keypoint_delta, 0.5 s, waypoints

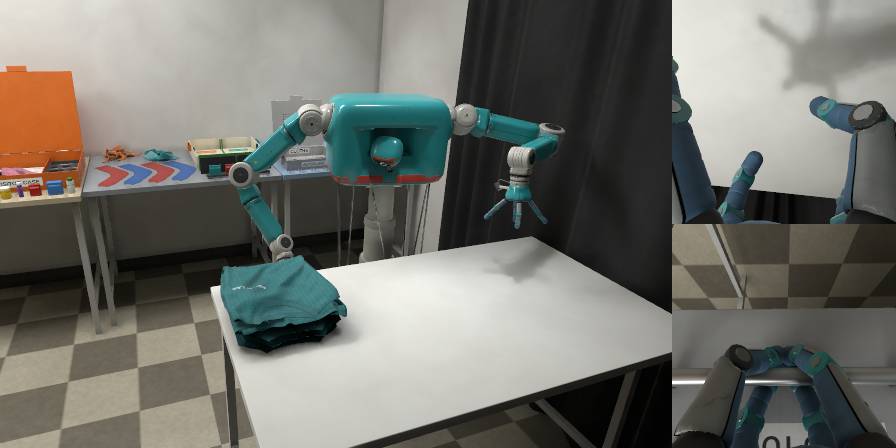R -127 942 1516, 24 77 -60, 85 -46 -25, 0, tips 0 -7 122, 4 0 123, 0 6 124, -4 0 122. L 618 612 1522, 4 99 -12, 25 11 96, 60, tips 0 37 123, 96 0 109, 0 -37 123, -90 0 114. Base. Camera 1615, 1 39 92, 100 -3 0

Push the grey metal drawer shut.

R504496489500499498500499498t500522484i467499470m500465469r530500473 L501500500500501504498500495t500500500i500500500m500500500r496500496 B500500500
